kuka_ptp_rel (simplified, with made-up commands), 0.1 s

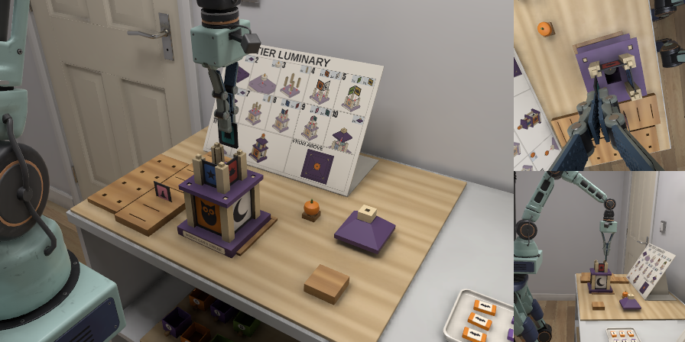R joints -18 20 -18 105 7 57 -93, 489 22 1047, 0 0 -100, -100 0 0, 1. Torso joints 388. Base. Camera -156 -507 1447, 69 50 -53, 57 -82 -3

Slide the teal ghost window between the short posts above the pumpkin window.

PTP_REL {A1 0.09, A2 0.21, A3 0.08, A4 0.35, A5 0.10, A6 -0.56, A7 -0.11}
GRIP(0.0)
